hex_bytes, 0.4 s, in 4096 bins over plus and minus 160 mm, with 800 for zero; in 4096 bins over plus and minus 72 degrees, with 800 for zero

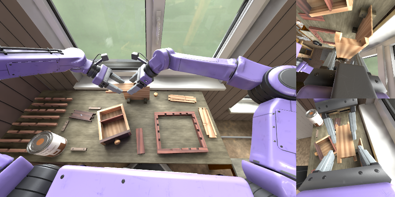R -85 365 361, -71 71 0, 1 0 100, 75. L -144 371 362, 70 71 0, 1 0 100, 56. Base. Head 3 53. Camera 584, 0 79 61, 100 0 0

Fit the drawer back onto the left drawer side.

7FE8028048017FF801A0A800800800800800800820800800800800800
